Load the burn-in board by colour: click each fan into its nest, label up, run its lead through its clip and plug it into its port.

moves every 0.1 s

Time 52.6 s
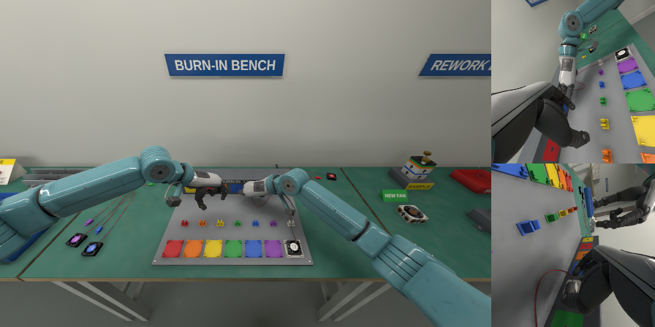C537 R507622360494581559400492500010t518529607i518565608m506543571e580590281 L475605336503600502418503443034t515487624i515420626m506456574e394562281 E500537

R500492496497500500500t500497500i500502500m500500503 L500492501
R500482496494500500500 L500486500
R500473495492499500500 L500481500
R500464493488499500500 L500479500
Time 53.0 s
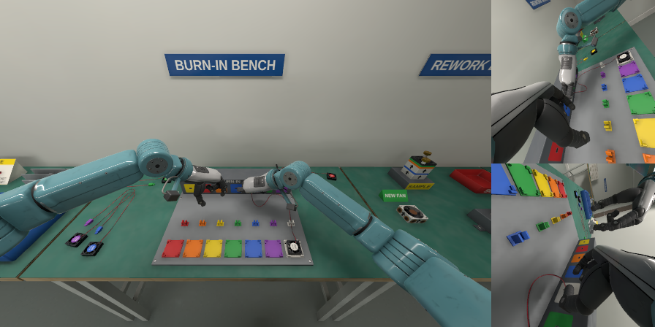C537 R506615358493585552400492500014t518526607i518567608m506543574e581586283 L475600336503600502418503443034t515487624i515420626m506456574e394560282 E500537

R500458491485499500500 L500479500
R499455490484499500500 L500479500
R500457491484499500500 L500480500
R500465493487499500500 L500484500
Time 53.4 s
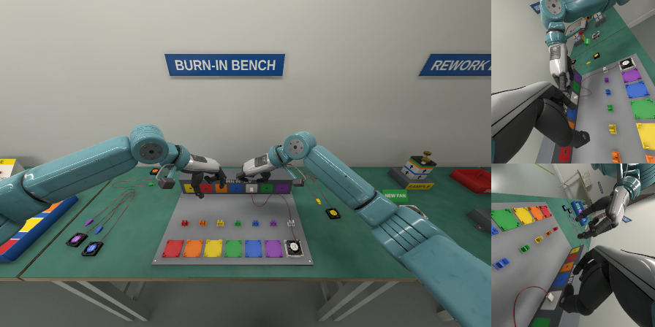C537 R507597353493594532400492501014t518526607i518567608m506543574e579575290 L475591336503600502418503443034t515487624i515420626m506456574e394556283 E500537

R499476495491499500500 L500489500
R500488497 L500494500
R500496499
R500500500
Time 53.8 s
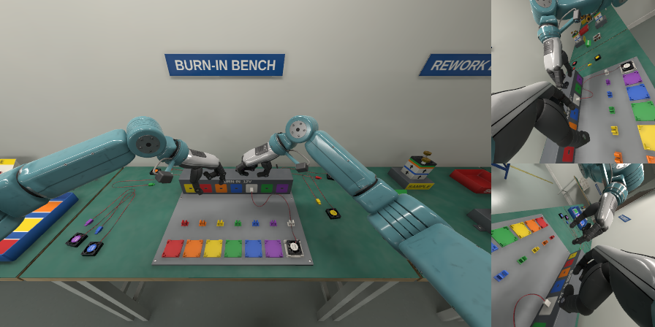C537 R506591351492597524400492500014t518526607i518567608m506543574e577571292 L475588336503600502418503443034t515487624i515420626m506456574e394555283 E500537

hold
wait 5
B502505500
B506516500
R498501501 B512530500
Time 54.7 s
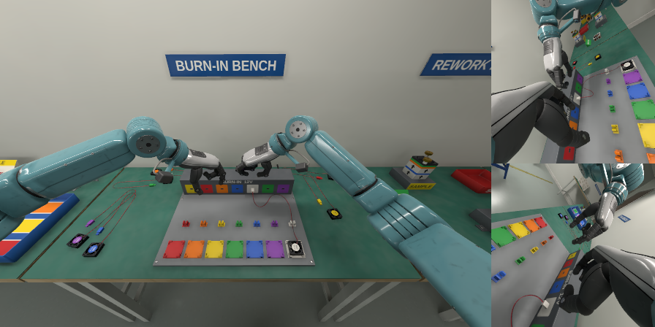C537 R506591351492597525400492500014t518526607i518567608m506543574e576571293 L474588336502600502418503443034t515487624i515420626m506456574e393555284 E500537

B516539500
B516541500
B513534500
B507519500
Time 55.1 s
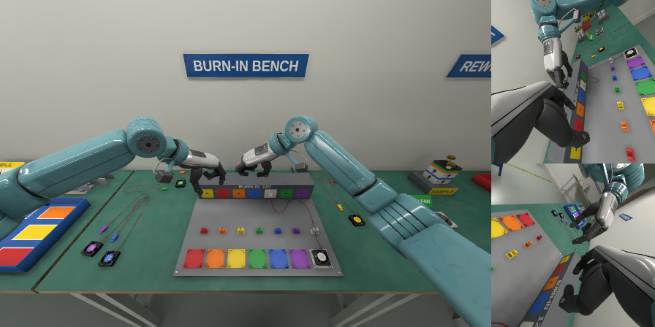C537 R506591351493597524400492500014t518526607i518567608m506543574e577571292 L475588336503600502418503443034t515487624i515420626m506456574e395554283 E500537

hold
hold
hold
hold
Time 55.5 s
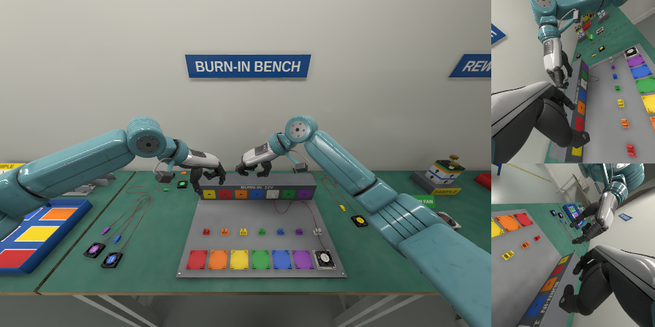C537 R506591351492597525400492500014t518526607i518567608m506543574e576571292 L474588336503600502418503443034t515487624i515420626m506456574e394555283 E500537

hold
hold
hold
L500500500
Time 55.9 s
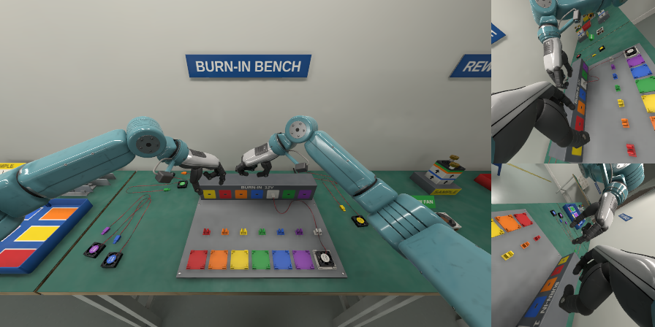C537 R506591351492597525400492500014t518526607i518567608m506543574e577571292 L475588336503600502418503443034t515487624i515420626m506456574e394555283 E500537

hold
hold
R502500498498501500500 L495501505500498500500
R504499495495501500500 L489502511500494500500
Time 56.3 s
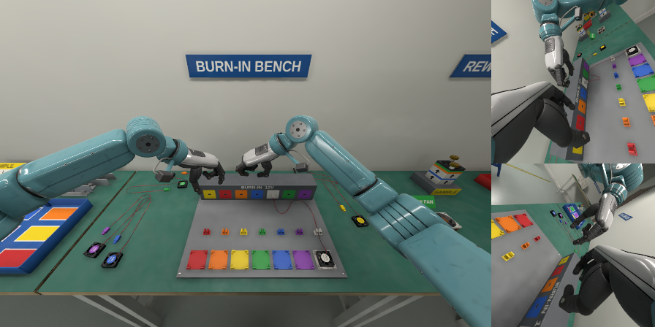C537 R507591351493597523400492501014t518526607i518567608m506543574e577571292 L473588338503600502419503442034t515487624i515420626m506456574e394555283 E500537

R507498490490502500500 L481503519500490500500
R509498487487504499500 L475504526500486500500
R511498485485505499500 L470506530500484500500
R511498484484505500500 L468506532500483500500
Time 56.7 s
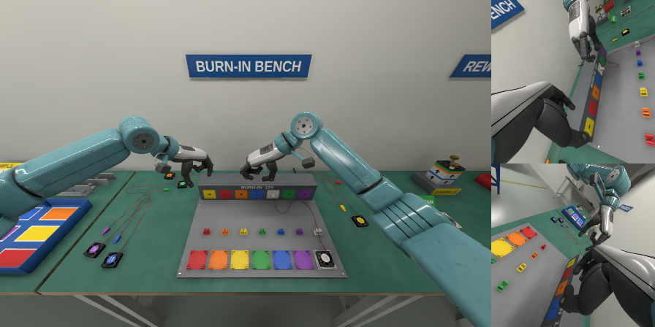C537 R511590344494600504401494508014t518526607i518567608m506543574e578570292 L462590349502600502433503426034t515487624i515420626m506456574e393555282 E500537

R512498484483505501500 L467505532500483500500
R512498484483505501500 L468505532501483500500
R512498484483504501500 L468506533501483501500
R512499483484504501500 L468506533500483501500
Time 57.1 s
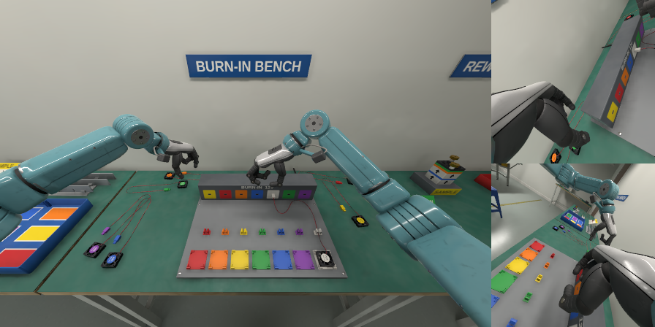C537 R516589336492598480401495516014t518526607i518567608m506543574e581571291 L448593363502600502453503412034t515487624i515420626m506456574e393555282 E500537

R512499483484505502500 L468505532500483500500
R512499483483505502500 L469505532501483500500e508496507
R512499484483505502500 L471509530501483501500
R512500484484505503500 L475515526501483501500
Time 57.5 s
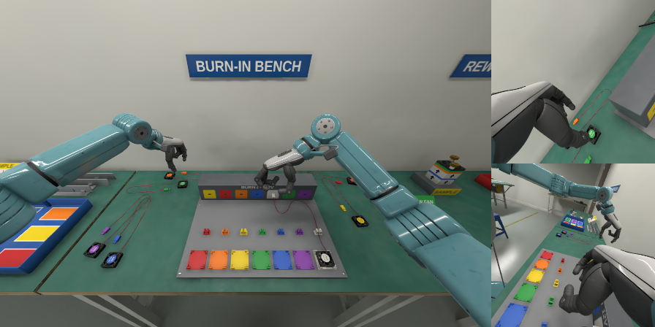C537 R521589328486590458403497525014t518526607i518567608m506543574e584573289 L435596376501600503477503403034t515487624i515420626m506456574e397554286 E500537

R512499483484505504500 L481525519501483500500
R513499483484505504500 L488534512501483500500
R512499484484505503500 L493539507500484501500
R511500485486505503500 L495538505500485501500
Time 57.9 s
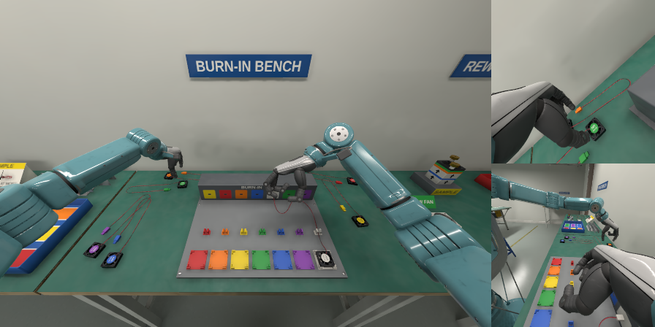C537 R525588320478577440406499533014t518526607i518567608m506543574e589577285 L430610381500600503501503400034t515487624i515420626m506456574e402559288 E500537

R508500488489504503500 L497530504501488500500
R506500493493503502500 L498521502501493500500
R503500497496501501500 L499510501500497500500
R501500499
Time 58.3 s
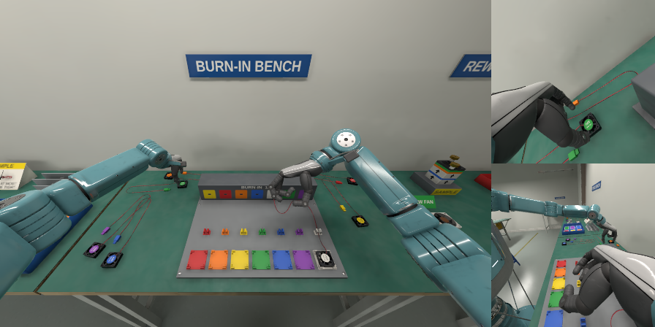C537 R528588317474570434407499536014t518526607i518567608m506543574e592580282 L429618382500600503511503401034t515487624i515420626m506456574e405564288 E500537

hold
hold
hold
R500501500499500501500 L500504500
R500501500498501501500 L500509500
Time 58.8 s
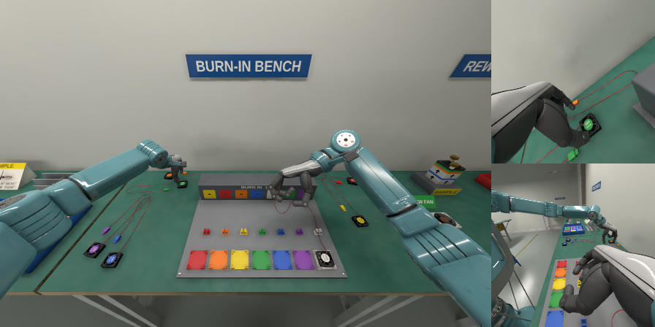C537 R528588317473570433407499536014t518526607i518567608m506543574e592580282 L429619382500600503511503401034t515487624i515420626m506456574e405564288 E500537

R500501501495502502500 L501515500500501500500
R500500501493503502500 L501519500
R500501501492503503500 L500519500
R501501501492503503500 L500516500
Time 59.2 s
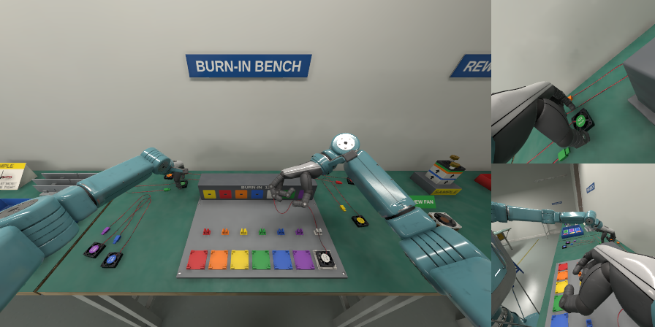C537 R527588317468562428409499540014t518526607i518567608m506543574e591581281 L430626382500600503510503401034t515487624i515420626m506456574e407567288 E500537

R501501500494502502500 L500511500
R500501499496501501500 L500507500
hold
hold
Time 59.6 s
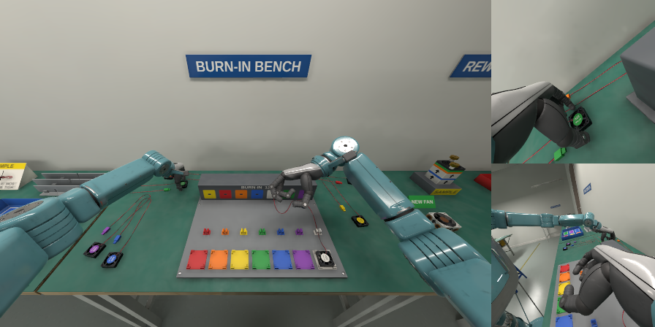C537 R527588317466557425409500542014t518526607i518567608m506543574e591582281 L430628382500600503510503401034t515487624i515420626m506456574e408568288 E500537

R500500501
Lt500497500i500503500
Lt500495500i500505500
Li500505500
L500503500t500495500i500505500
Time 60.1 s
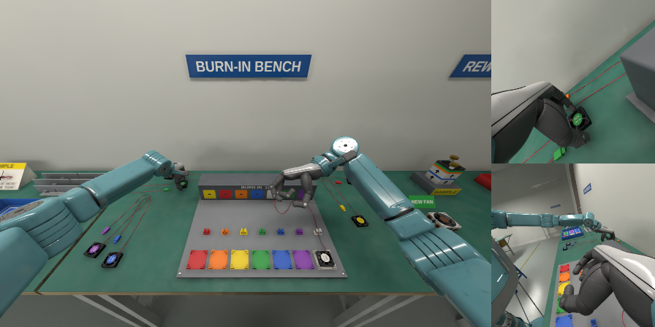C537 R527588317466557426409500542014t518526607i518567608m506543574e591582281 L430628382500600503510503401031t515486624i515424626m506456574e408568289 E500537

Li500505500
Lt501495500i500505500
Li500506500
Lt501494500i500506500
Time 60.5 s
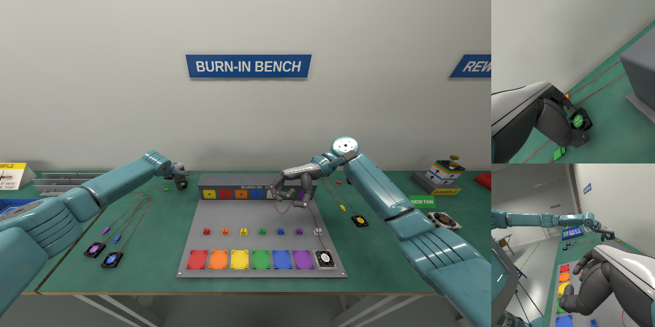C537 R527588317466557426409500542014t518526607i518567608m506543574e591582281 L430628382500600503510503401028t515486625i516431626m506456574e408568289 E500537

Li500506500
Lt501499500i500506500
Lt501496499i500503499
Lt501491499i501506498m500500499
Lt501486498i501509497m500500497
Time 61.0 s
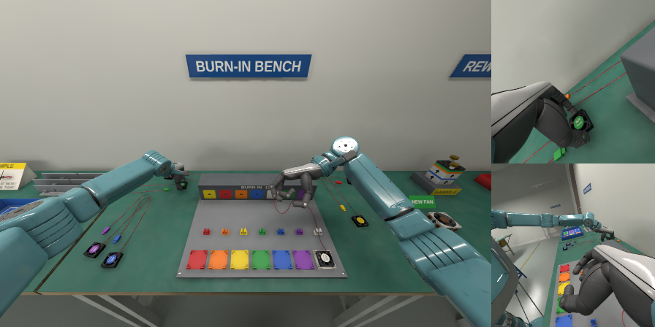C537 R527588317466557426409500542014t518526607i518567608m506543574e591582281 L430628382500600503510503401026t515487624i516435625m506456574e408568288 E500537

hold
Lm500500497
L500501500i501508498m500500497
L500498500m500500497e498496500
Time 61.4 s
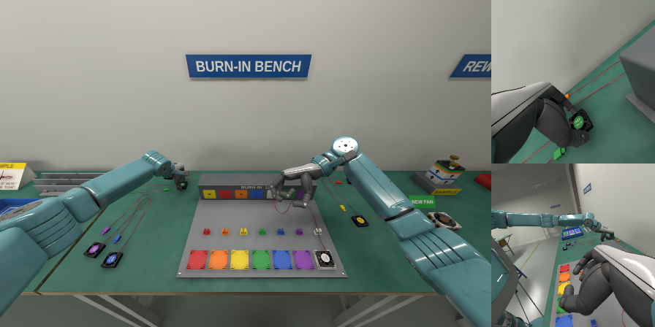C537 R527588317466557426409500542014t518526607i518567608m506543574e591582281 L430628382500600503510503401025t515485624i516435625m506456569e408568288 E500537

L500492501i501509498m500500497e496493500
L500483501501501500500
L500474500500503501500m500500497
L499464500500506501500
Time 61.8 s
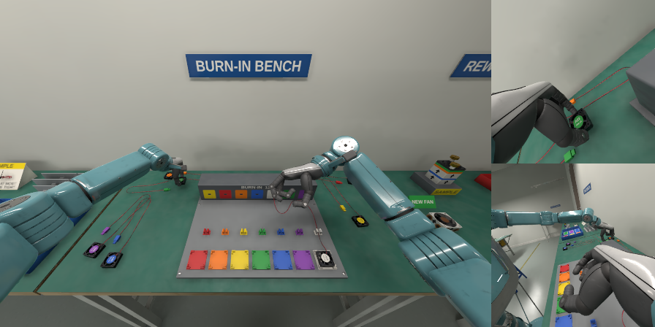C537 R527588317466557426409500542014t518526607i518567608m506543574e591582281 L430619382499600503507503400024t515484624i515434626m506456566e406565288 E500537

L500458500500510501500m500500497
L500454500500514502500
L501453500500517502500
L500452500501518503500m500499499
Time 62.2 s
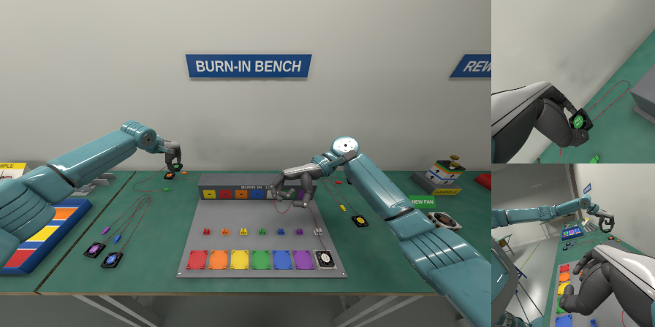C537 R527588317466557426409500542014t518526607i518567608m506543574e591582281 L430600382497600504485504401024t515484624i515434626m506456564e402557288 E500537

L500452500501518503500e497476502
L501452500501518502500
L500452500500518502500
L500452499501518502500
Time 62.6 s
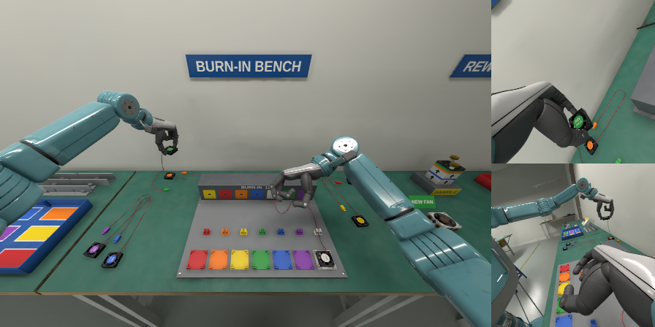C537 R528588317466557426409500542014t518526607i518567608m506543574e591582281 L430579382495600507460504409025t515484624i515434626m506455563e402547289 E500537

L503453497501518502500
L505456494501518503500
L510459488502519502500
L514462482502518502500
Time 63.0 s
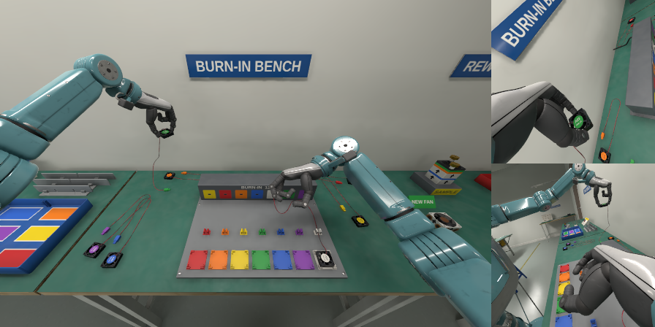C537 R527588317466557425409500542014t518526607i518567608m506543574e591582281 L433561378495599511436505423025t515484624i515434626m506455563e405539291 E500537

L517465476502518502500
L520467473502518502500e493487494
L522468472502518501500
L522468471501518501500
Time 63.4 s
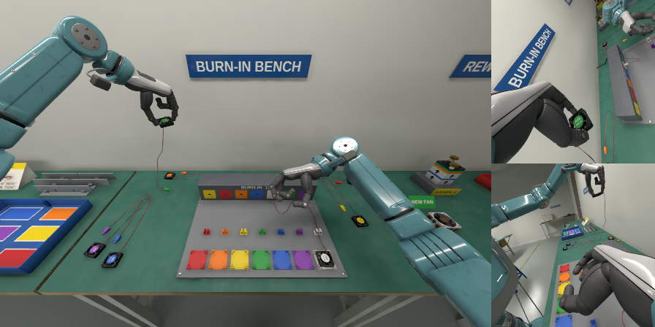C537 R528588317466557426409500542014t518526607i518567608m506543574e591582281 L442546367495599516418505443025t515484624i515434626m506455563e402534289 E500537

L522469471501518501500
L522468472502518501500
L522468472502518501500
L522468471502518500500
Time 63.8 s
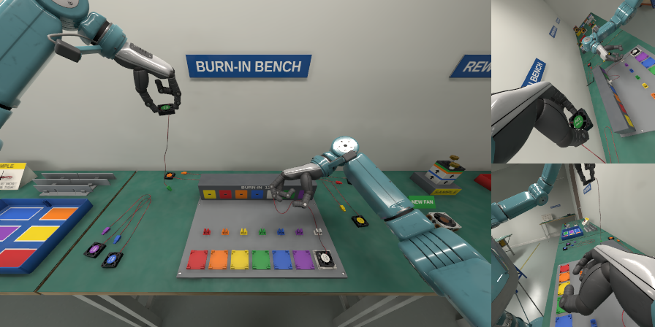C537 R527588317466557425409500542014t518526607i518567608m506543574e591582281 L451533355498598520406505467025t515484624i515434626m506455563e403529289 E500537

L522468472502518500500
L521468472502518500500
L522469471502518500500
L522471471503518500500e510483499
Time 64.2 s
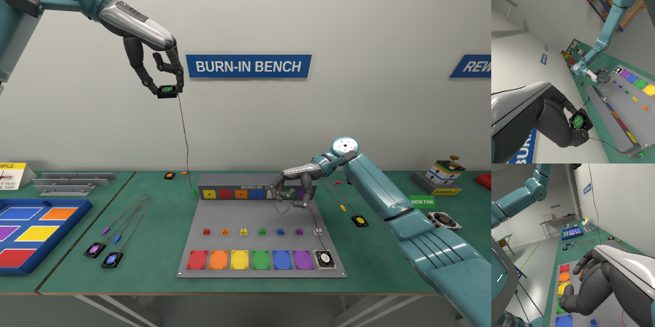C537 R527588317466557425409500542014t518526607i518567608m506543574e591582281 L460519342504597523400506493025t515484624i515434626m506455563e407522289 E500537

R499502500e502499500 L523475470503518500500t500488499i502511497
R498503500 L524479468502518500500
R496506500 L527485465502519499500
R494510500 L528490464502518499500
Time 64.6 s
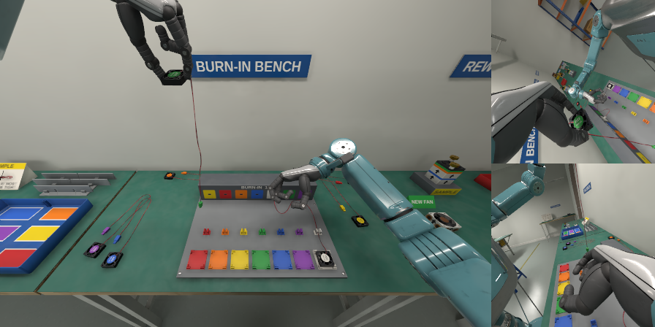C537 R526590317466557425409500542014t518526607i518567608m506543574e591582281 L471511328511596526402506521024t514484624i516434626m506455563e411518289 E500537

R492512500 L528492464502518499500
R492514500 L528492464502518499500
R492515500 L528493463502518498500
R491515500 L528493464501517498500
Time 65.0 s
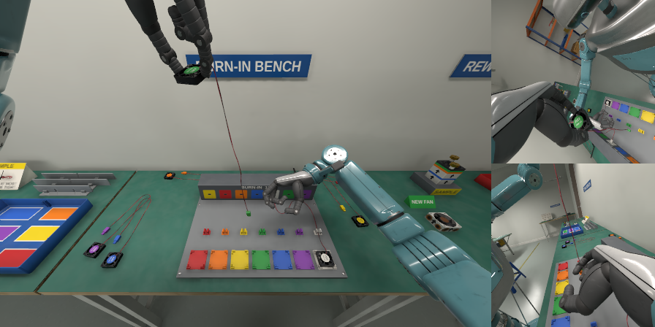C537 R523596317466557425409500542014t518526607i518567608m506543574e589584281 L484508312520595525411506546024t514484624i516434626m506455563e416517291 E500537

R492513500 L525494468501516498500
R494511500 L522494472501514499500
R495508500 L515496480501510499500
R496505500 L509497488500506499500
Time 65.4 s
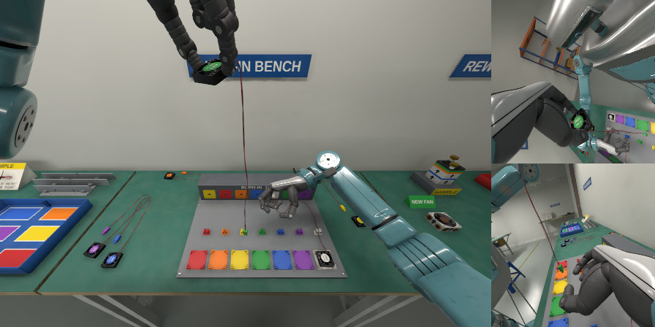C537 R520600317466557425409500542014t518526607i518567608m506543574e587586280 L492505302525594523421506561024t514484624i516434626m506455563e422516293 E500537

L504499495500503499500
hold
hold
L500500500
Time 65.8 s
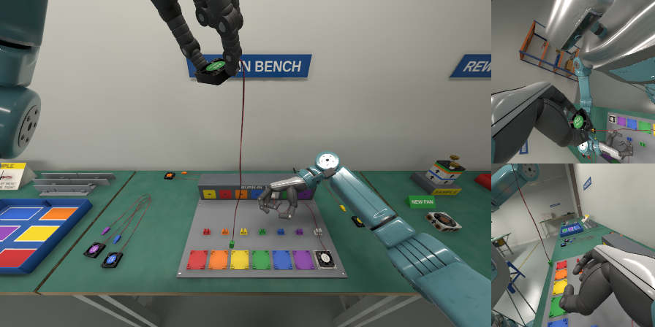C537 R520600317466557426409500542014t518526607i518567608m506543574e586586280 L493505301526594522422507562024t514484624i516434626m506455563e423516293 E500537

hold
hold
R501500500
hold
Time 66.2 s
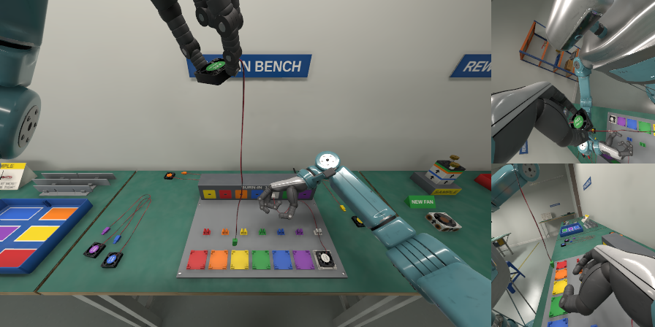C537 R520600317466557426409500542014t518526607i518567608m506543574e587586280 L493505301526594522422507562024t514484624i516434626m506455563e423516293 E500537

hold
hold
hold
hold
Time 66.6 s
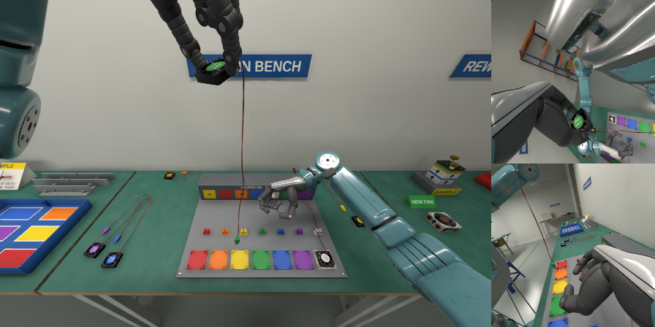C537 R520600317466557426409500542014t518526607i518567608m506543574e587586280 L493505301526594522422507562024t514484624i516434626m506455563e423516293 E500537

hold
hold
hold
Lt502488499i501511497
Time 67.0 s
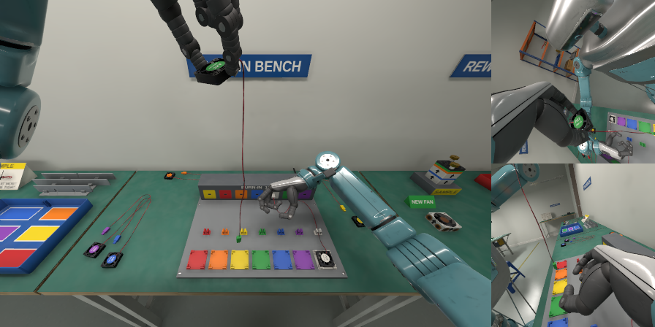C537 R520600317466557426409500542014t518526607i518567608m506543574e587586280 L493505301526594522422507562024t514484624i516434626m506455563e423516293 E500537

hold
hold
hold
hold
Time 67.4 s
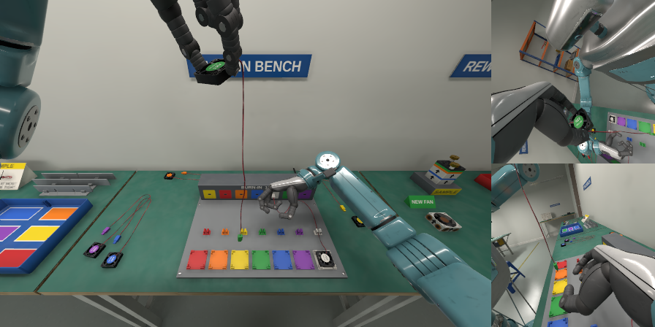C537 R520600317466557426409500542014t518526607i518567608m506543574e587586280 L493505301526594522422507562024t515484625i516434626m506455563e423516293 E500537

hold
hold
hold
hold
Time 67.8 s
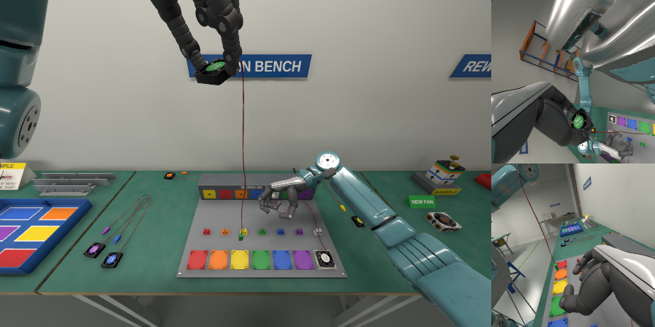C537 R520600317466557426409500542014t518526607i518567608m506543574e587586280 L493505301526594522422507562024t515484625i516434626m506455563e423516293 E500537

hold
hold
hold
hold
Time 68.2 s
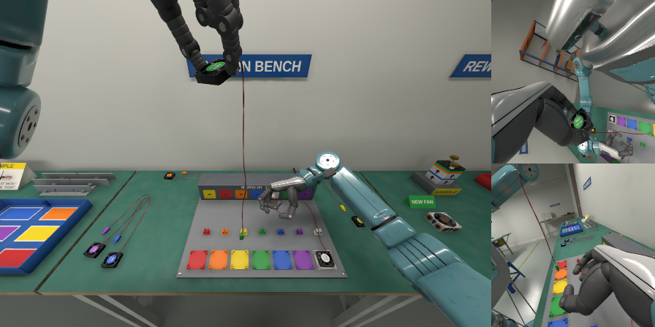C537 R520600317466557426409500542014t518526607i518567608m506543574e587586280 L493505301526594522422507562024t515484625i516434626m506455563e423516293 E500537

hold
hold
hold
hold
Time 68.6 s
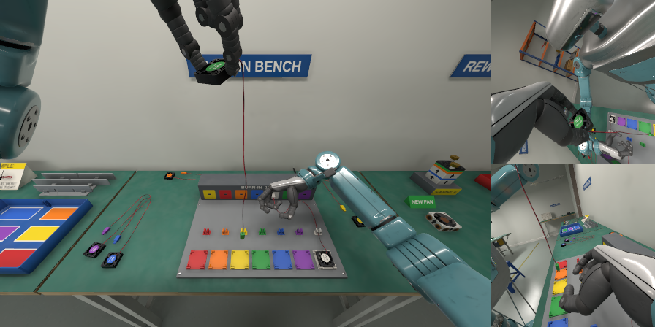C537 R520600317466557426409500542014t518526607i518567608m506543574e587586280 L493505301526594522422507562024t515484625i516434626m506455563e423516293 E500537

hold
hold
hold
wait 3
L500500500500501500500
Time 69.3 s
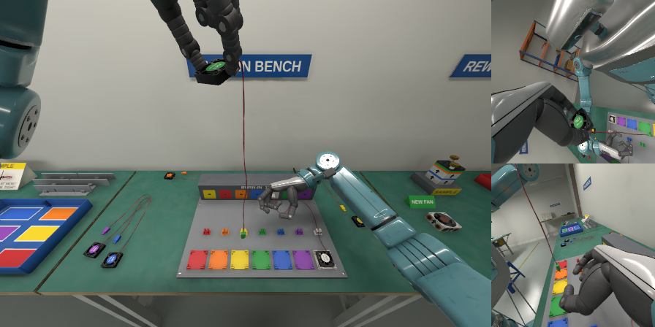C537 R520600317466557426409500542014t518526607i518567608m506543574e587586280 L493505301526594522422507562024t515484625i516434626m506455563e423516293 E500537

L500500500500502500500
L500500500500504500500e502498500
L500500500500505500500t500488498e502499500
L500500500500506500500e503498500
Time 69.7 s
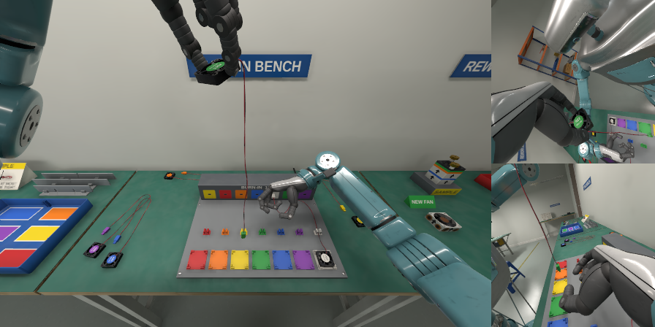C537 R520600317466557426409500542014t518526607i518567608m506543574e587586280 L493505301528594521426507567024t515484625i516434626m506455563e424516293 E500537

L500500500500507500500
L500500501500507500500
L500500500500506500500
L500500500500504500500
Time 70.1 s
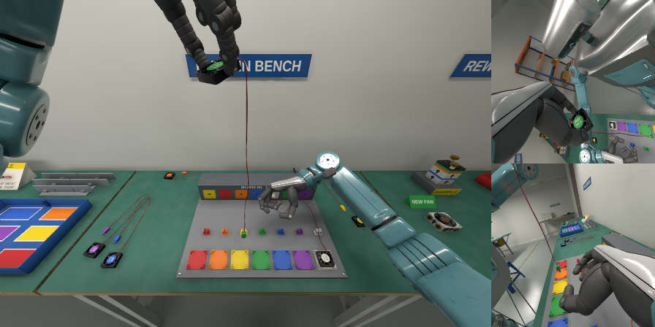C537 R520600317466557426409500542014t518526607i518567608m506543574e587586280 L493505301529594518433507574024t515484624i516434626m506455563e426516293 E500537

L500500500500503500500
hold
hold
hold
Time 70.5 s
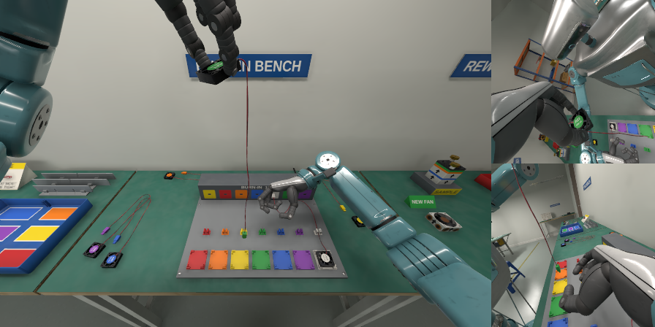C537 R520600317466557426409500542014t518526607i518567608m506543574e587586280 L493505301530594517434507575024t515484624i516434626m506455563e427516293 E500537

hold
hold
hold
hold
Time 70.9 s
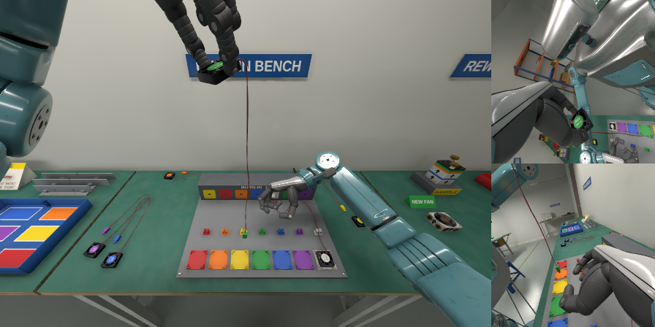C537 R520600317466557426409500542014t518526607i518567608m506543574e587586280 L493505301530594517434507575024t515484624i516434626m506455563e427516293 E500537

hold
hold
hold
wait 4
R494502498500498501500
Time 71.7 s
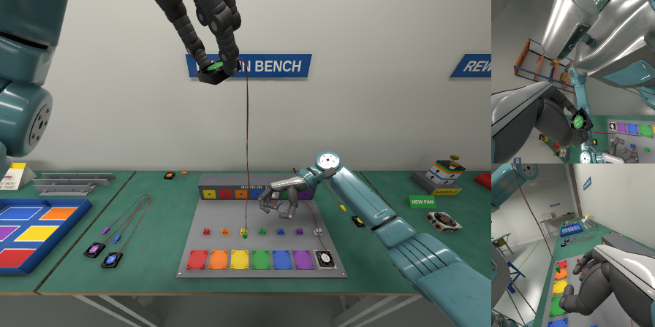C537 R520600317466557426409500542014t518526607i518567608m506543574e587586280 L493505301530594517434507575024t515484624i516434626m506455563e427516293 E500537

R487504496501495501500
R477507494502490502500
R470509493502487503500
R466510492502485503500
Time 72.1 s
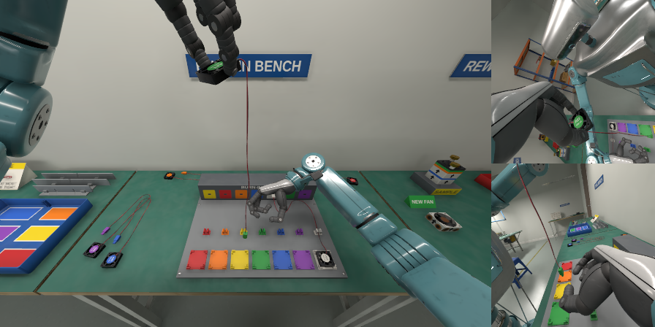C537 R512603315474558423405496530014t518526607i518567608m506543574e578587283 L493505301530594517434507575024t515484624i516434626m506455563e427516293 E500537

R467510492502486503500e468489514
R474508494502489502500e476488511
R483506496501493502500
R492503497501496501500
